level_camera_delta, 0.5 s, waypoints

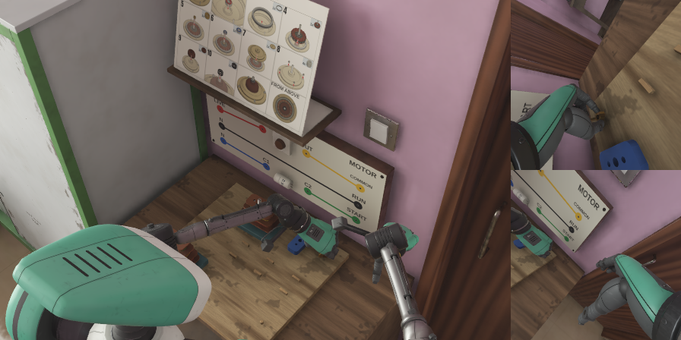R 250 1112 789, 0 100 0, 48 0 88, 96, tips 15 -12 123, 21 106 124, 4 106 125, -13 107 122, -28 104 102. L 145 1352 983, 25 91 32, -79 0 61, 6, tips 15 -31 124, 16 -60 125, 6 -44 70, -10 -40 62, -21 -39 56. Base. Camera 1385, -2 72 69, 100 3 0

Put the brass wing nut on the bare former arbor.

R500500500 L477441514500491500494t502497499i500503499m500500496r500500497l500499498 B500500500
